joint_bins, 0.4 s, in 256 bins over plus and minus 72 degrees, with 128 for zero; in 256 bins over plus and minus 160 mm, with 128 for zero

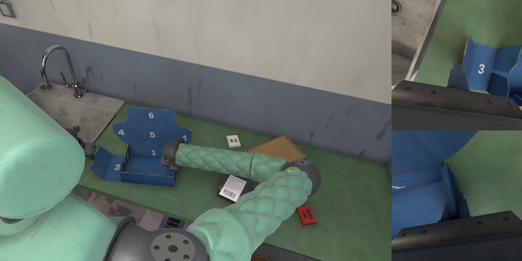R joints 70 33 -104 106 40 -65 78, 721 -42 22, 41 7 -91, 18 -98 0, 9. L joints 77 67 -113 123 42 -49 87, 623 324 64, 39 -11 -91, 16 -97 19, 0. Torso joints 865. Base. Camera -113 -320 1111, 70 16 -70, 27 -96 4

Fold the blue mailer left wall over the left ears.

128 128 128 128 128 128 128 16 130 128 129 117 193 153 81 7 128 128 128 128
